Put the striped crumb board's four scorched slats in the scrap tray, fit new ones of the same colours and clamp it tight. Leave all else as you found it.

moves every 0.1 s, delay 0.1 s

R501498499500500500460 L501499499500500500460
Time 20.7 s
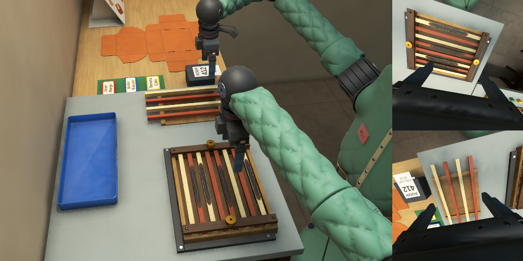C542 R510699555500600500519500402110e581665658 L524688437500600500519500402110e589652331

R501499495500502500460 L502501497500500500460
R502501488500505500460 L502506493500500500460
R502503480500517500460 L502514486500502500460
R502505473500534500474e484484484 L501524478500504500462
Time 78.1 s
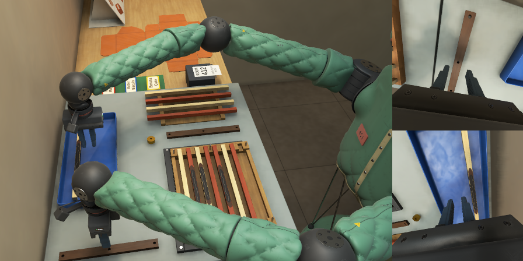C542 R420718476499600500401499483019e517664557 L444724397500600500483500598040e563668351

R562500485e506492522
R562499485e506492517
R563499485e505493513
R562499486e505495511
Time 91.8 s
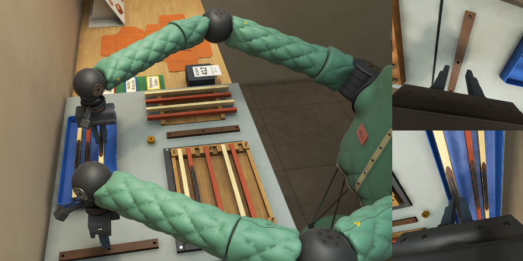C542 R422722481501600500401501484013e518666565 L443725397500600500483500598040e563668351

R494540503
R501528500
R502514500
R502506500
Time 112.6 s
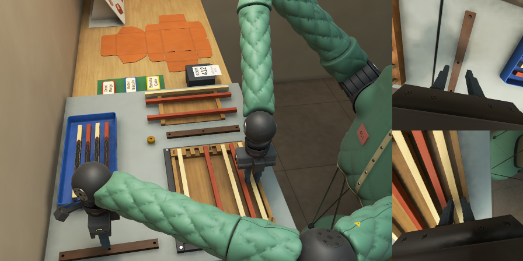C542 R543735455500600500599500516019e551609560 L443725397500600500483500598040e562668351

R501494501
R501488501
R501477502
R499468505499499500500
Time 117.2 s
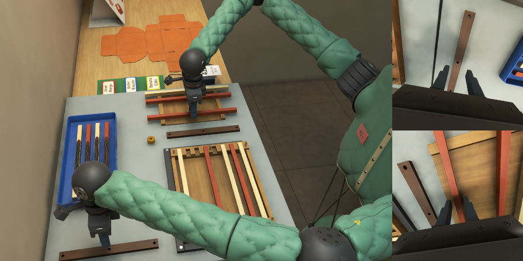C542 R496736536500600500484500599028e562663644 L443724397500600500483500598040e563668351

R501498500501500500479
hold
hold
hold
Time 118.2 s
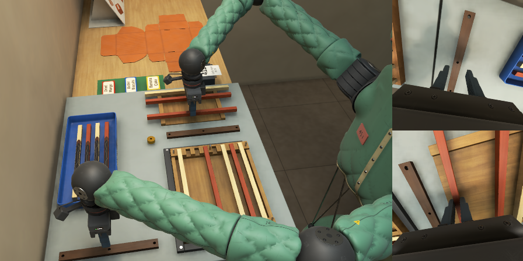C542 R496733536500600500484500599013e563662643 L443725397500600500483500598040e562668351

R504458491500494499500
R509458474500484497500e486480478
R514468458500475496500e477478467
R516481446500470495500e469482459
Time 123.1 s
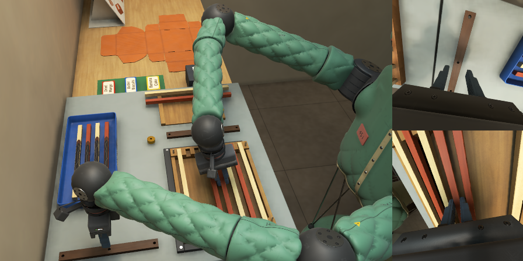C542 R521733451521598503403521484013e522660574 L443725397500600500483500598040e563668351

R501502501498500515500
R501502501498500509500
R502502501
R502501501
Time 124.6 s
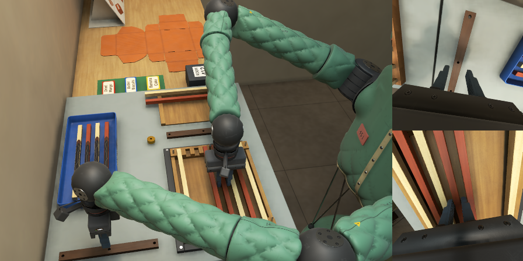C542 R521735452500600500401500484019e524655575 L443725397500600500483500598040e563668351

R501493500
R501485501
R501473502
R499467510500502501500
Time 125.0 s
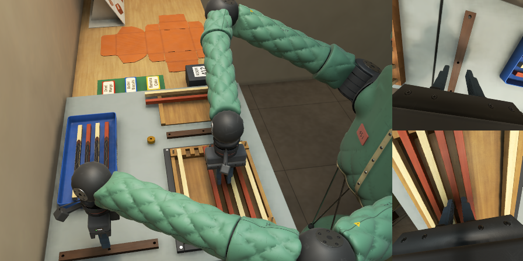C542 R521728452500600500401500484019e525652576 L443725397500600500483500598040e563668351

R494468529500508500500e511492527
R488475548500515500509e516495543
R485487559500521500500e518502551
R486496561500523500500e519507552
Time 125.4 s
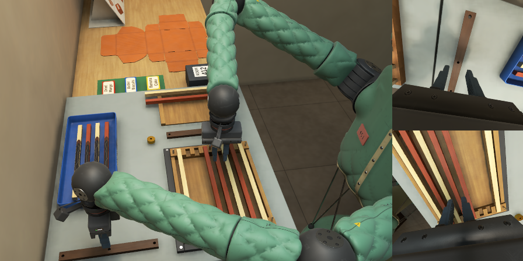C542 R516718469500600500400500505025e533648594 L444724397500600500483500598040e563668351

R485499563500525500500e521510552
R485498562500526500500e523511551
R486499561501525500500e523512546
R485498560501525500500e524513543
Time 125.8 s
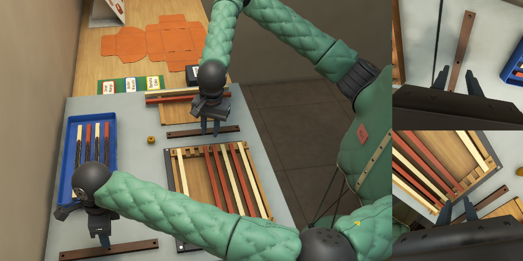C542 R510718494500600499407500538028e541651613 L443725397500600500483500598040e563668351

R485499560501525500500e524516541
R486499560501525500500e525516539
R486498560500525500500e526515535
R485498561500525500500e527517534
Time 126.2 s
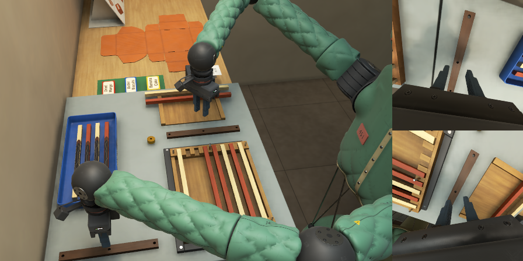C542 R502719524500600499433501574028e559658638 L443725397500600500483500598040e562668351

R485498559501524500500e524518529
R485498560501525500500e524518527
R485498559501525500500e523517524
R486498558501523500500e521517521
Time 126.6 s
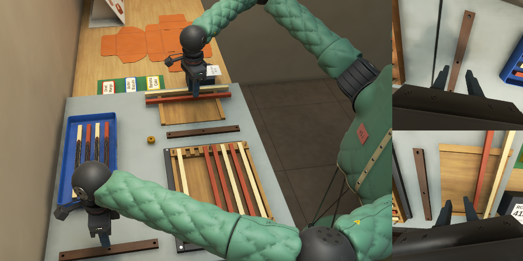C542 R496719548500600499460501592028e569664649 L443725397500600500483500598040e562668351

R487499553501517500500e518515517
R489499543501511501500
R493499528501505501500
R497499515501502500500
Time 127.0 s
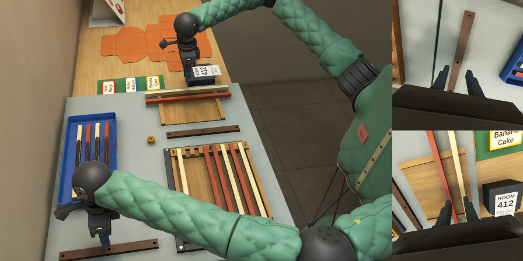C542 R491719570500600499483501599028e579672659 L443724397500600500483500598040e563669351

R499499506
hold
hold
R502498499
hold
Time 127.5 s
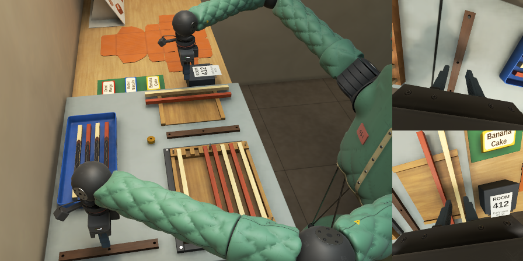C542 R490719573500600500484500599028e581674660 L443725397500600500483500598040e562669351

hold
R502497497
hold
R502498498
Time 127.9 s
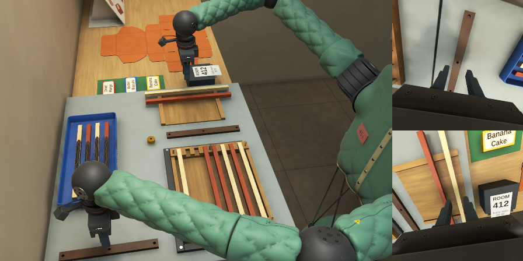C542 R490719572500600500484500599028e581674660 L443725397500600500483500598040e562669351

hold
hold
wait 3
R501503499
R502509499
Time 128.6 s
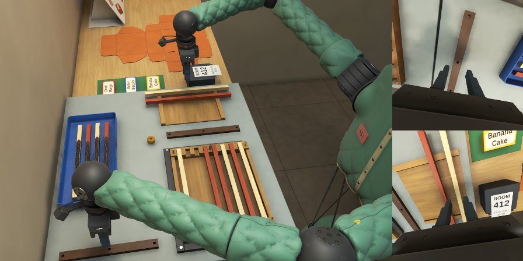C542 R490719572500600500484500599028e581674660 L443725397500600500483500598040e562669351

R502519499
R502527499e494506498
R501528500e494506498
R501523500e495503498
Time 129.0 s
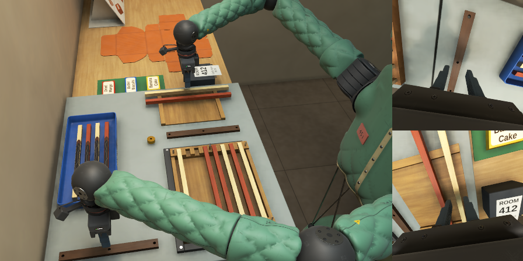C542 R490729572501600500484500599028e581676661 L443725397500600500483500598040e562669351

R501516499e494502497
R501508499500500501500
R501503499
hold
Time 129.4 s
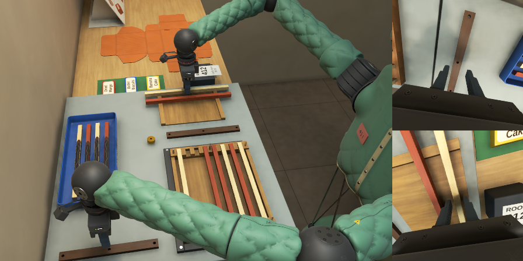C542 R490736572500600500484500599028e581678661 L443725397500600500483500598040e563669351

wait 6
R501498499500500500479
hold
hold
hold
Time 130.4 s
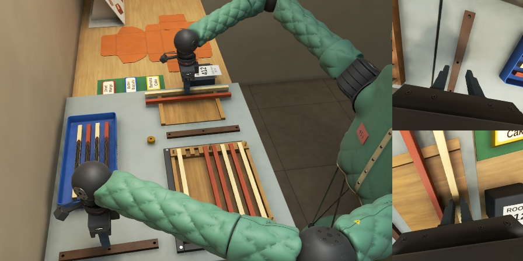C542 R490736572500600500484500599013e581678661 L443725397500600500483500598040e562669351

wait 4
R501494500
R501487500
R501474497500501500500
R502460493500503500500
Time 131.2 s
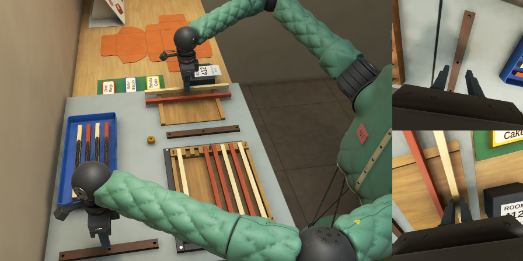C542 R490731572500600500484500599013e581677661 L443725397500600500483500598040e563669351

R504456479501508499500e484478485
R507464460501515497500e474468475
R508477445501520496500e466467467
R509490438501523496500e464469463
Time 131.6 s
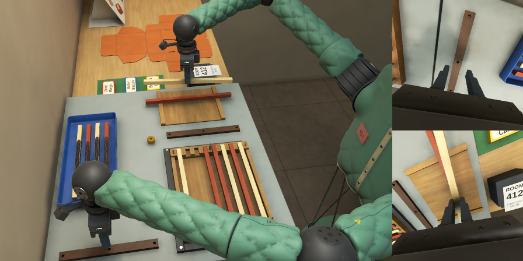C542 R492717559503600501501499600013e576669656 L443724397500600500483500598040e563668351

R510497436501524497500
R510498437502524497500
R510498437502524496500e463475453
R510498436502524496500e465474449
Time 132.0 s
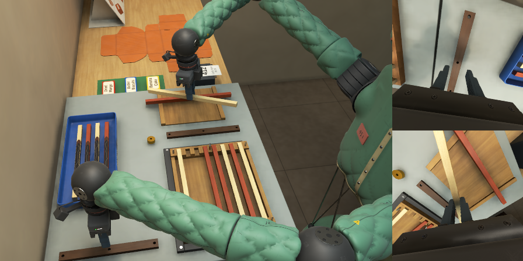C542 R496716528510600502541495591013e558653635 L443725397500600500483500598040e562668351

R510498435503524497500e466475446
R510498435503524497500e468478443
R510498435503524497500e470480441
R510498437504524497500e473483440
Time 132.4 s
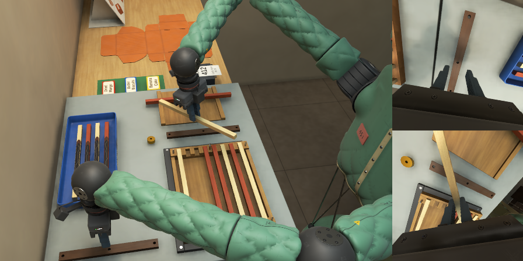C542 R500716503514599502567489573013e549644617 L443725397500600500483500598040e563668351

R510498438504524497500e475484438
R510498436504524497500e477485435
R510498437505523497500
R510499436505524497500
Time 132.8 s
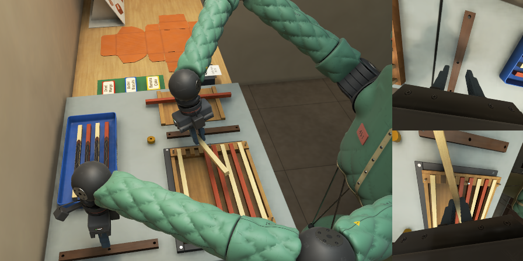C542 R503715475520598503588481543013e540634592 L443725397500600500483500598040e563668351

R509504441504520498500
R508511449503514498500
R505516465502508499500
R502516484
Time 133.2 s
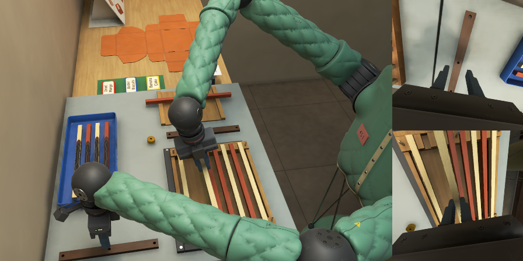C542 R507719450525597504595475517013e534630566 L443725397500600500483500598040e563668351

R501511498
R501504503
hold
hold
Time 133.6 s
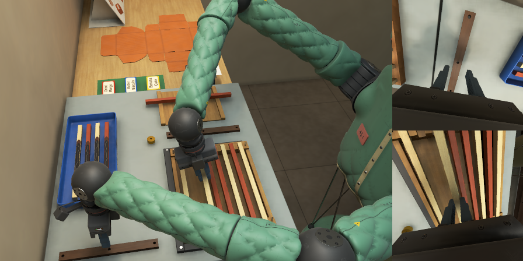C542 R507724448525597503596475516013e532632562 L443725397500600500483500598040e563668351

hold
hold
hold
R501499503
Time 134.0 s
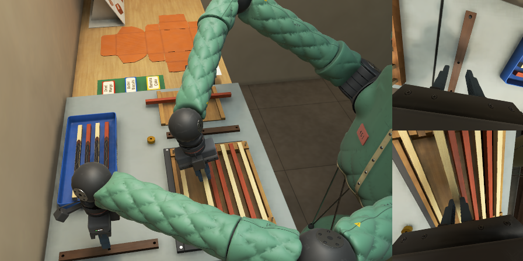C542 R507724448525597503596475516013e532632561 L443725397500600500483500598040e563668351

R501499503
hold
hold
R501498501
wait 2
R500503502
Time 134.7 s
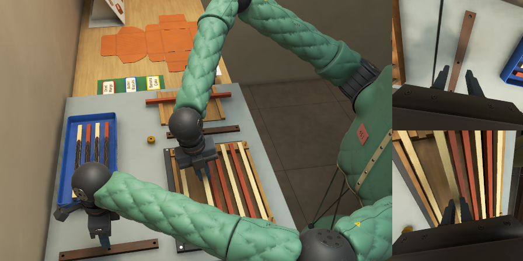C542 R507724449525597503596475516013e532632562 L443725397500600500483500598040e563668351

R499507503
R500510503
R500511502499500500500
R500510501
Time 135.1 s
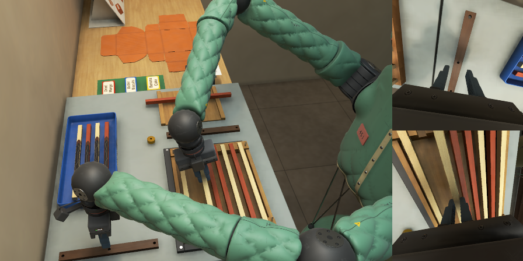C542 R507727449525597503596475516013e532634562 L443725397500600500483500598040e563668351

R501508501
R501505501
R501502501
R500501502
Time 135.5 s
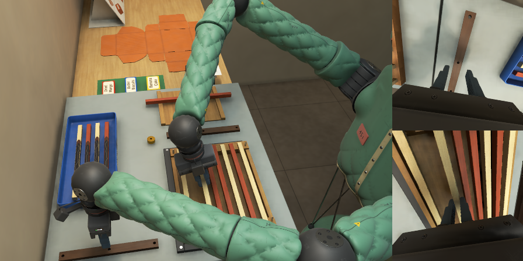C542 R507731449525597503595475516013e530636562 L443725397500600500483500598040e563668351

R500500504
hold
R501499502501501500500
R500500501
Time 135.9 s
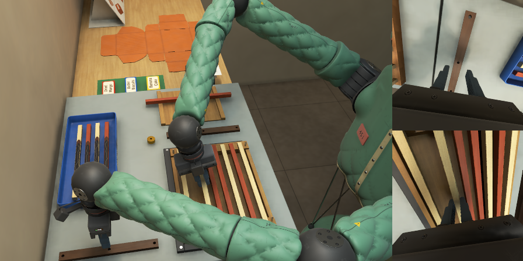C542 R506732450525597503596475516013e530636563 L443725397500600500483500598040e563668351

R499500501501500502500
R500500500499500507500e502495494
R501500500498500513500
R501501501497500516500
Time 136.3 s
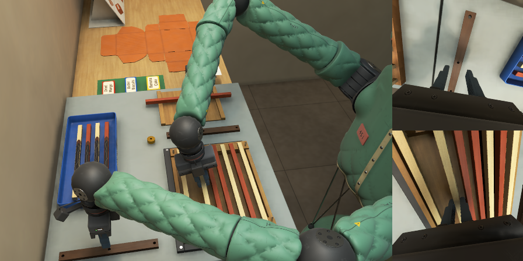C542 R506733450521598503597479515013e531634562 L443725397500600500483500598040e563668351

R501502501497500515500
R501503501498500510500
R501503501500500503500
hold
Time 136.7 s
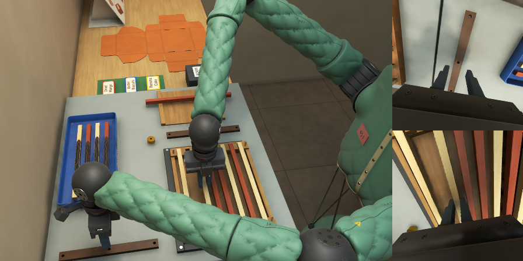C542 R507734450500600500599500516013e536626561 L444725397500600500483500598040e562668351

hold
hold
R501499501499500500510
R501499501499500500506
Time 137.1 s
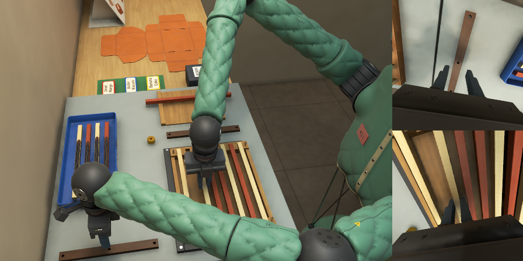C542 R506735450500600500599500516013e536626561 L443725397500600500483500598040e562668351

hold
hold
R501497501
R501493501
